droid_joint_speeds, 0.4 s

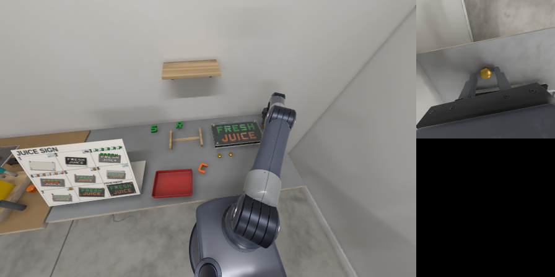R joints 32 82 24 0 75 -128, 633 -354 25, 0 0 -100, -99 -11 0, 42. Torso joints 590. Base. Head -8 52. Camera 17 142 749, 61 -8 -79, -14 -99 0

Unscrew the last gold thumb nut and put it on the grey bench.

[0.00, -0.53, 0.68, 0.00, -0.16, 0.39, 0.62, 0.000, 0.000, 0.000, 0.000, 0.00, 0.00]
